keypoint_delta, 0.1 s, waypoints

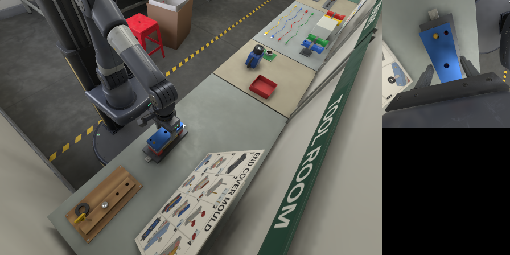R -46 630 363, 0 100 0, -78 0 63, 68. Base. Camera 721, 8 85 52, 100 -9 0

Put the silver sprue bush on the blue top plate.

R498488498500501500499501499 B500500500
